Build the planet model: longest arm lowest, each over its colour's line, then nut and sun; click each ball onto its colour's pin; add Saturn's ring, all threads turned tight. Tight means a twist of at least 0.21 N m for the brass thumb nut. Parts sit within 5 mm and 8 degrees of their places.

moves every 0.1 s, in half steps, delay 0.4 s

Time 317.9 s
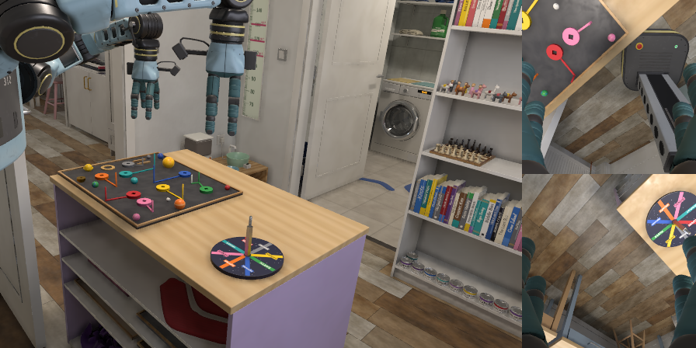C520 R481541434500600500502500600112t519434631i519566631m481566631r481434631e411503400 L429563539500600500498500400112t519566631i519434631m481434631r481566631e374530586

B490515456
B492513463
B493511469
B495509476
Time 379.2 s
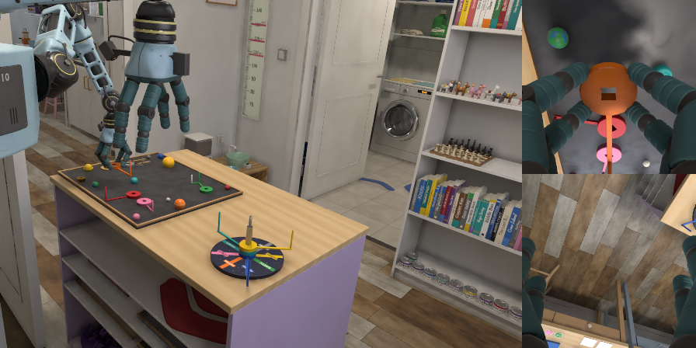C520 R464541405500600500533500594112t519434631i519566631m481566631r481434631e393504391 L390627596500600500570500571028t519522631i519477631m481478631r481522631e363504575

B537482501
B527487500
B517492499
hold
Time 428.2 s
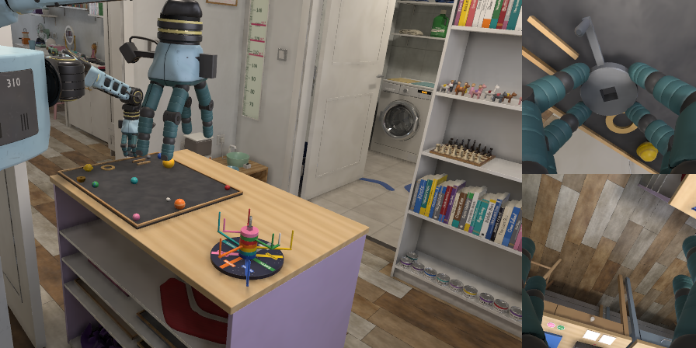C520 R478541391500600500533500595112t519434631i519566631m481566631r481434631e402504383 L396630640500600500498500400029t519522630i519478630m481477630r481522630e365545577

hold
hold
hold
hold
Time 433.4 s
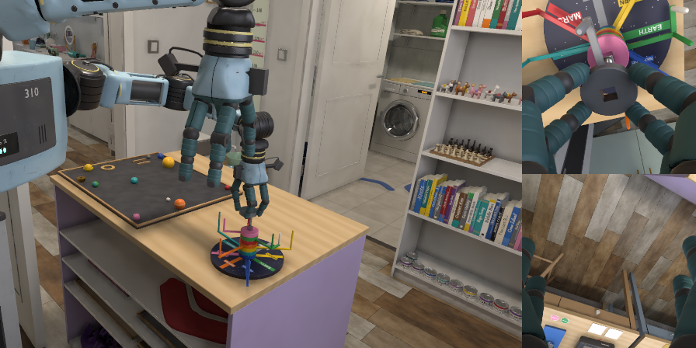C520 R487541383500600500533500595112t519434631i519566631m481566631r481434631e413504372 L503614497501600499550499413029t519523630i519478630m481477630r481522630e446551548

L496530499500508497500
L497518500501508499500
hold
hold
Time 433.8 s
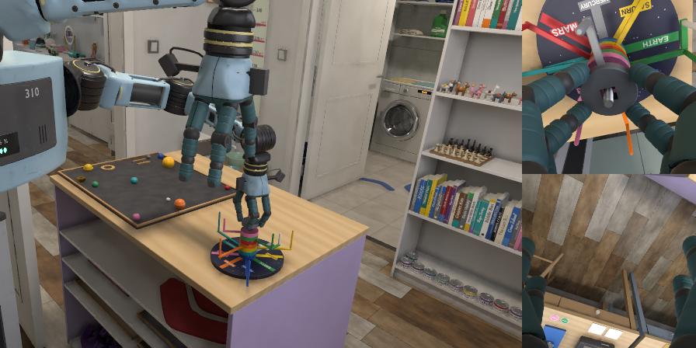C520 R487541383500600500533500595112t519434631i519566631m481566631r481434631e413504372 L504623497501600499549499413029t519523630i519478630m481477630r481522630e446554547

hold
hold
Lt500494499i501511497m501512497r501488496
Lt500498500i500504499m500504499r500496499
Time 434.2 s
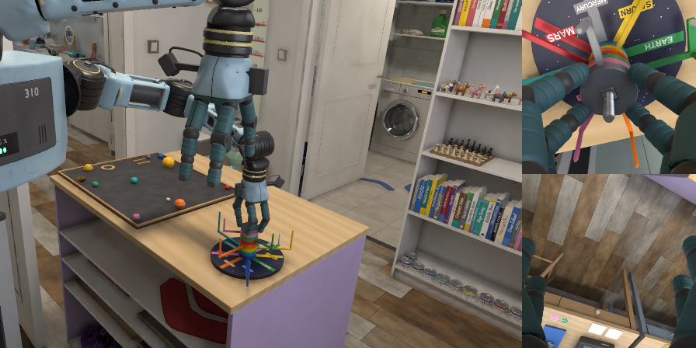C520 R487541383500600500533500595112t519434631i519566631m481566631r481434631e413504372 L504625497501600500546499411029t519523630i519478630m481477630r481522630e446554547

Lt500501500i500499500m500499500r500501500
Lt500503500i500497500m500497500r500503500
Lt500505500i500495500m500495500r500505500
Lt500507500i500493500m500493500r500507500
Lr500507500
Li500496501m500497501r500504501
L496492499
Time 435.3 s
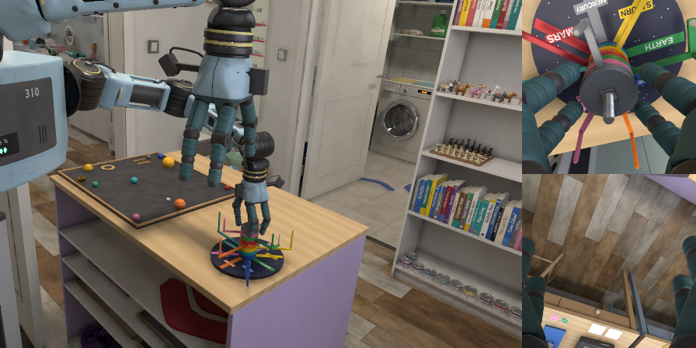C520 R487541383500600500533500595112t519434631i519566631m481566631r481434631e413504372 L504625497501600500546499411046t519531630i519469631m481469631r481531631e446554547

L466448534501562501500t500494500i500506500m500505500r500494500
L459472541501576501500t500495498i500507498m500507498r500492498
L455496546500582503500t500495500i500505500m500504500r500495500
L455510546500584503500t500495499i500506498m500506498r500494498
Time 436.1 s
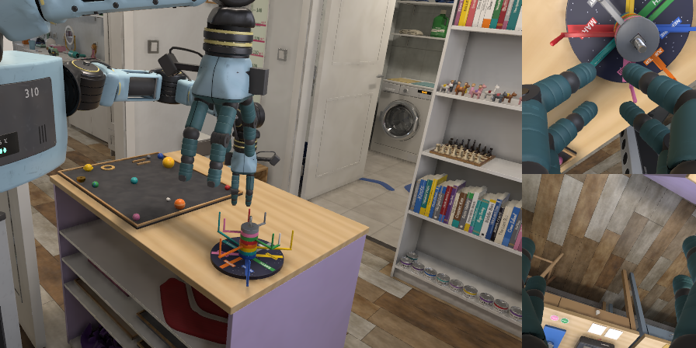C520 R487541383500600500533500595112t519434631i519566631m481566631r481434631e413504372 L495610508501600500487500401016t518516631i519484630m481483631r481516631e436548557

L469510529500554503500t500503501i500496502m500496502r500505502
hold
L494498503500508500500
L499498499
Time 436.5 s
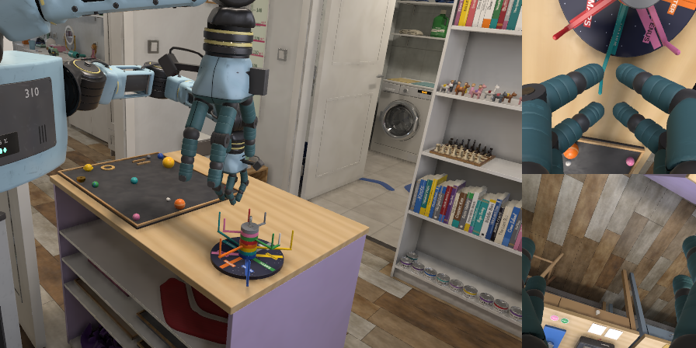C520 R487541383500600500533500595112t519434631i519566631m481566631r481434631e413504372 L487614517500600500435500424008t518513630i519489629m481489629r481511629e427545562

hold
hold
hold
L499520499
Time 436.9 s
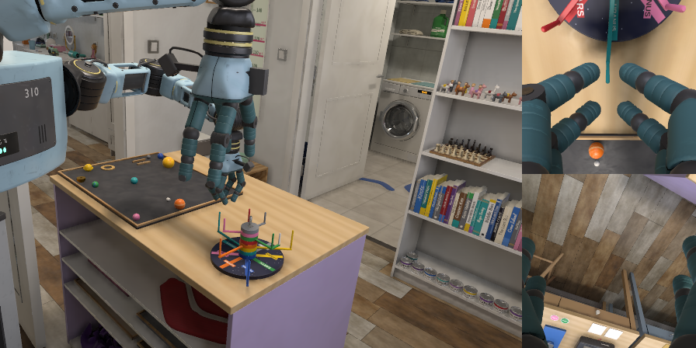C520 R487541383500600500533500595112t519434631i519566631m481566631r481434631e413504372 L486614518500600500430500429015t518516631i519485631m481485631r481516631e425544563

L500542500
L500556500
L499556501
L497546500
L496536499
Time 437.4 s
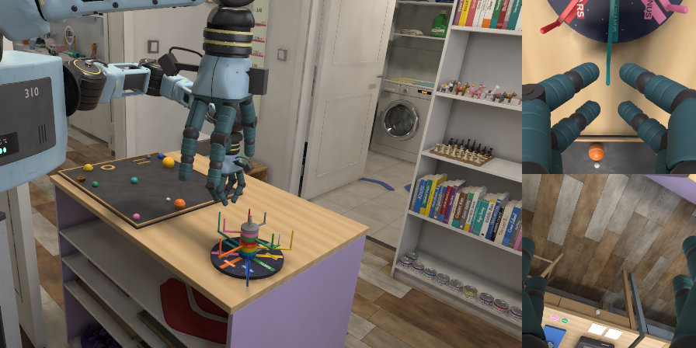C520 R487541383500600500533500595112t519434631i519566631m481566631r481434631e413504372 L486618518500600500430500428015t518516631i519485631m481485631r481516631e426545563

L494522494
L491510492
L491500492
L491498492
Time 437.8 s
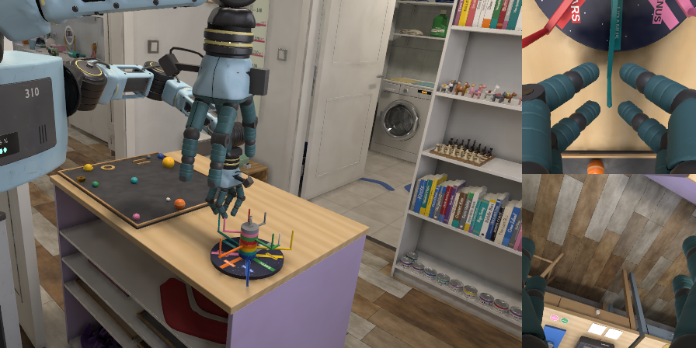C520 R487541383500600500533500595112t519434631i519566631m481566631r481434631e413504372 L486628518500600500430500428015t518516631i519485631m481485631r481516631e428547562

L490498493
L490498490
L490498490
L490498490
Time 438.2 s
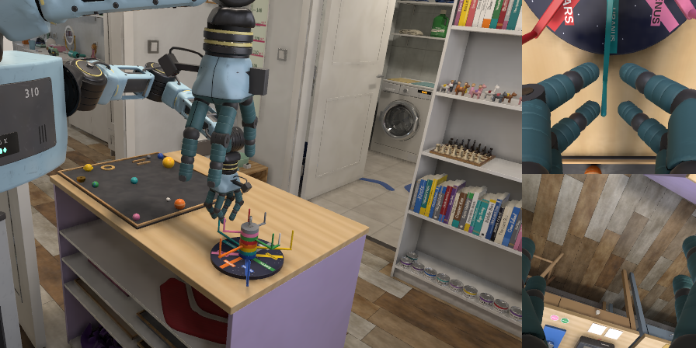C520 R487541383500600500533500595112t519434631i519566631m481566631r481434631e413504372 L485628517500600500430500428015t518516631i519485631m481485631r481516631e428547562

hold
hold
hold
L499498501
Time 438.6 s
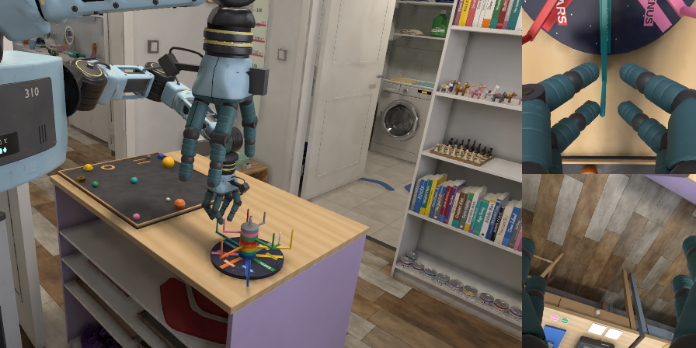C520 R487541383500600500533500595112t519434631i519566631m481566631r481434631e413504372 L483628515500600500430500428015t518516631i519485631m481484631r481516631e428547562

L500492503
L500462503
L503432500500498500500
L521418493500490500500
L546426484500480500500
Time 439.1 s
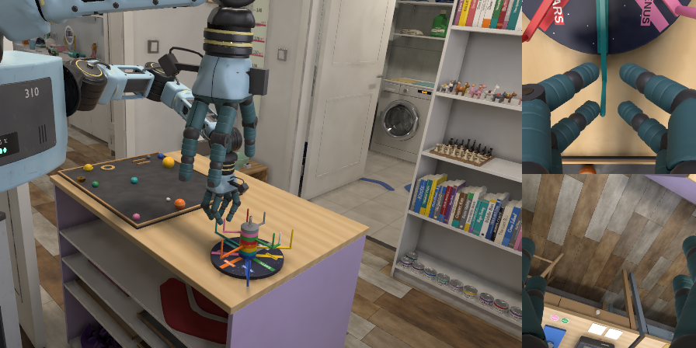C520 R487541383500600500533500595112t519434631i519566631m481566631r481434631e413504372 L483628515500600500430500428015t518516631i519485631m481484631r481516631e428547562

L582446474500466500500e565512465
L610464468501454501500e586520444
L625478463503446500500
L630488459501444499500
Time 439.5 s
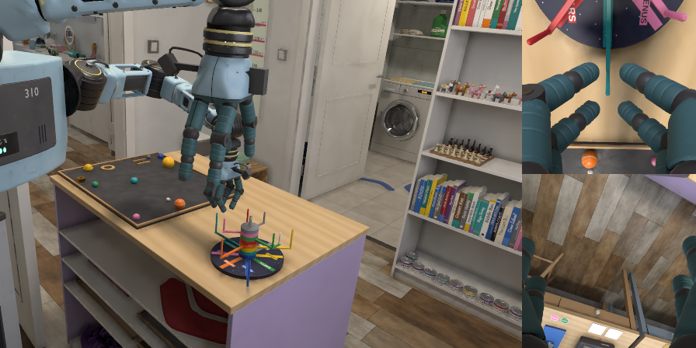C520 R486541383500600500533500595112t519434631i519566631m481566631r481434631e413504372 L487616515500600499434500425015t518516631i519485631m481484631r481516631e428546562

L630496459503444497500
L627502459501446496500
L621514462501448496500
L613520465501452496500
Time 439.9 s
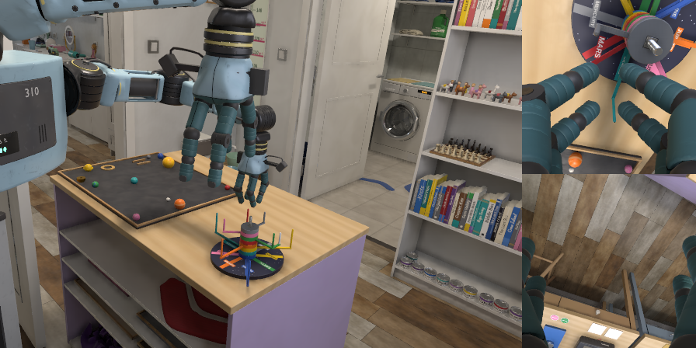C520 R487541383500600500533500595112t519434631i519566631m481566631r481434631e413504372 L509611508499600500460499408015t518516631i519485631m481484631r481516631e445550550

L582520474503464497500
L542510485503480497500
hold
L499498501501498496500
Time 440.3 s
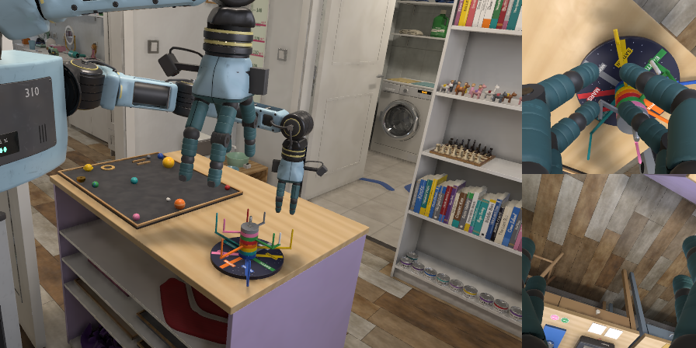C520 R487541383500600500533500595112t519434631i519566631m481566631r481434631e412503372 L532613502499600499492499400015t518516631i519485631m481484631r481516631e460553527

L496498501
hold
L497500497
hold
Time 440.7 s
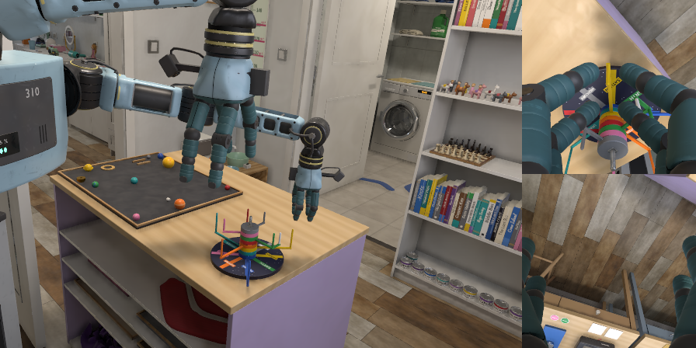C520 R487541383500600500533500595112t519434631i519566631m481566631r481434631e412503372 L537614500499600500501500400015t518516631i519485631m481484631r481516631e463553518

L499518499
L501546499
L501562499
L500562497
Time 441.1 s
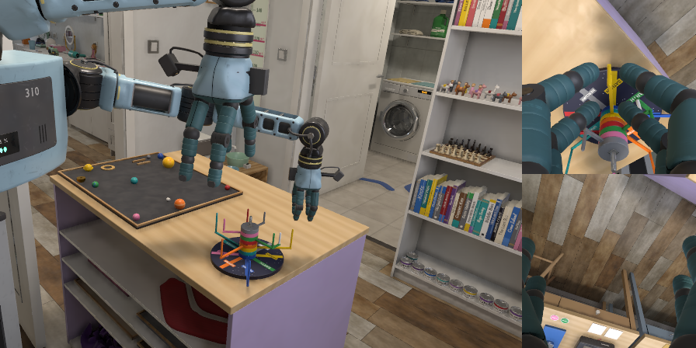C520 R487541383500600500533500595112t519434631i519566631m481566631r481434631e412503372 L538615500500600500501500400015t518516631i519485631m481484631r481516631e463553518

L499542496
L496520493
L494504489
L493498490
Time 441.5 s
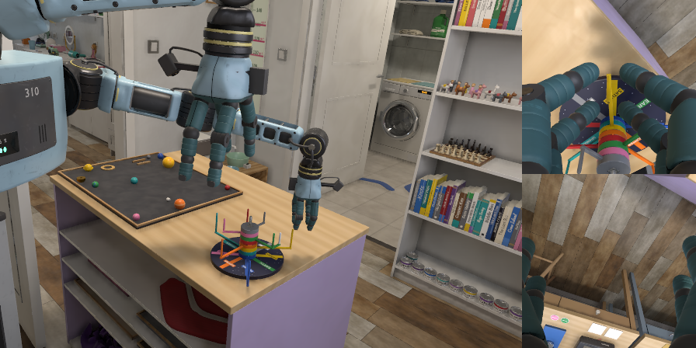C520 R487541383500600500533500595112t519434631i519566631m481566631r481434631e412503372 L539624500500600500501500400015t518516631i519485631m481484631r481516631e464556512

L494498489
L494496489
L496496490
hold
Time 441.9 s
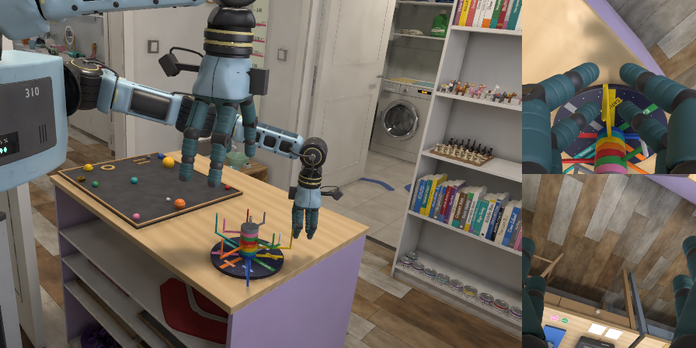C520 R487541383500600500533500595112t519434631i519566631m481566631r481434631e412503372 L539627498500600500501500400015t518516631i519485631m481484631r481516631e464557509

hold
hold
hold
hold
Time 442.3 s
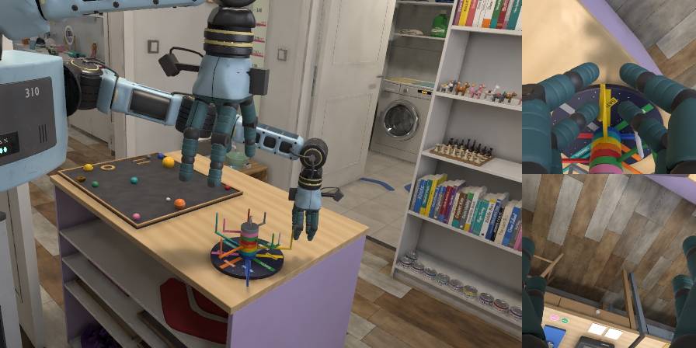C520 R487541383500600500533500595112t519434631i519566631m481566631r481434631e412503372 L539627497500600500501500400015t518516631i519485631m481484631r481516631e464557508

L493498501
L493492504
L493468504
L493442501
L493424501
L494424500
L494446500
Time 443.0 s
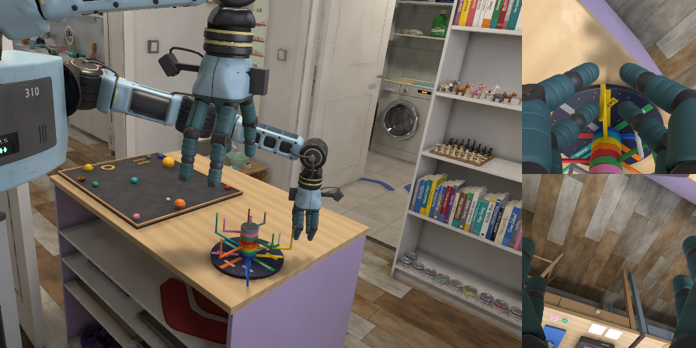C520 R487541383500600500533500595112t519434631i519566631m481566631r481434631e412503372 L539625497500600500501500400015t518516631i519485631m481484631r481516631e464557510

L494474497
hold
hold
hold
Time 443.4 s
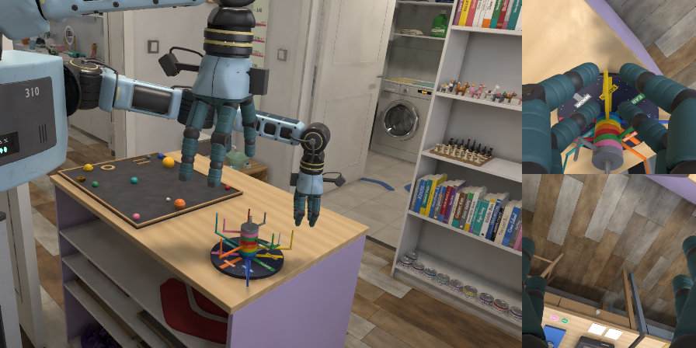C520 R487541383500600500533500595112t519434631i519566631m481566631r481434631e412503372 L539614498500600500501500400015t518516631i519485631m481484631r481516631e464552515

hold
hold
L493496499
L492496500
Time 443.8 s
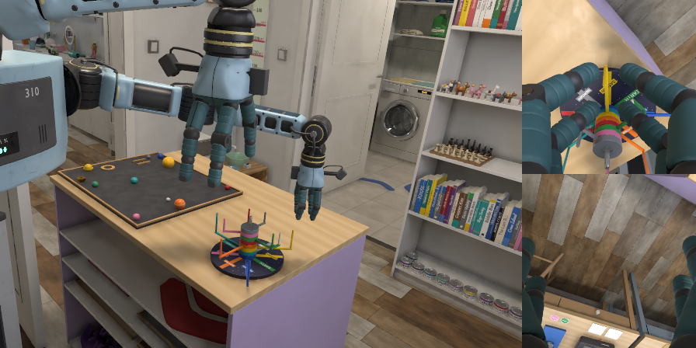C520 R487541383500600500533500595112t519434631i519566631m481566631r481434631e412503372 L539612498500600500501500400015t518516631i519485631m481484631r481516631e464552515

hold
hold
hold
B499500500
B494503500
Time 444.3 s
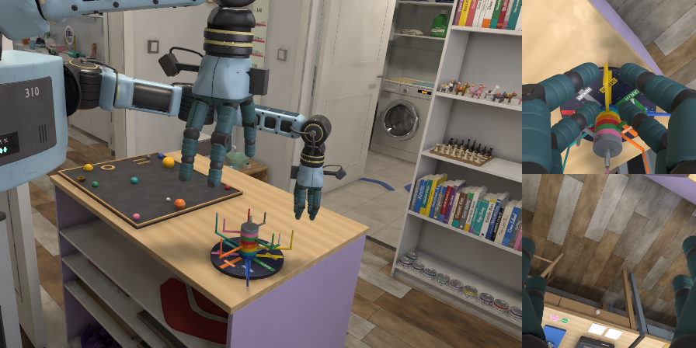C520 R487541383500600500533500595112t519434631i519566631m481566631r481434631e412503372 L538612498500600500501500400015t518516631i519485631m481484631r481516631e463552516

B484508500
B472514500
B461519501
B452523501
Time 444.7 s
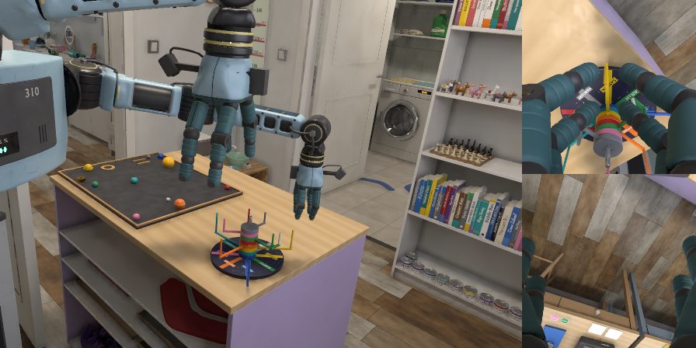C520 R487541383500600500533500595112t519434631i519566631m481566631r481434631e412503372 L538612498500600500501500400015t518516631i519485631m481484631r481516631e463552517

B447526500
B445527500
B445527501
B447525501
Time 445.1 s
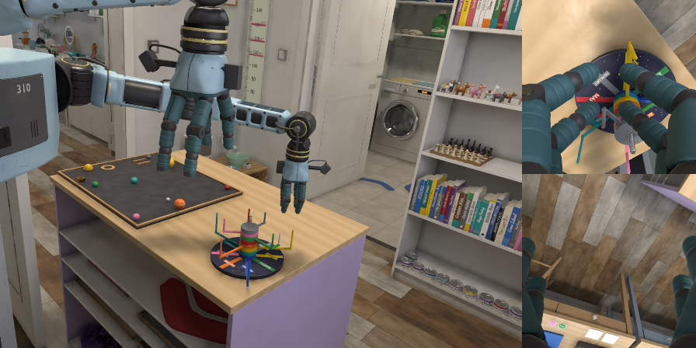C520 R474541396500600500532500595112t519434631i519566631m481566631r481434631e399503384 L525612511500600500501500400015t518516631i519485631m481484631r481516631e450552531

B452523500
B460519500
B470515501
B481509501
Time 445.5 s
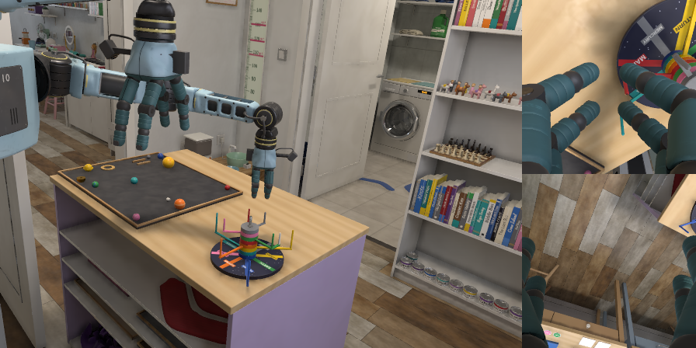C520 R455541416500600500532500595112t519434631i519566631m481566631r481434631e381504404 L506612530500600500502500400015t518516631i519485631m481484631r481516631e431552549

B492504500
hold
hold
hold
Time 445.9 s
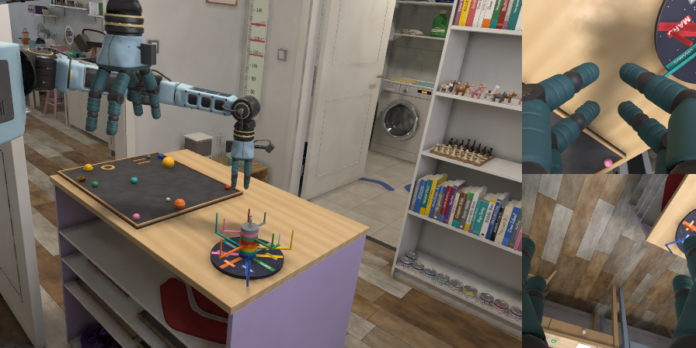C520 R443541427500600500532500595112t519434631i519566631m481566631r481434631e370504415 L494612542500600500502500400015t518516631i519485631m481484631r481516631e420552559

hold
L492496503
hold
hold
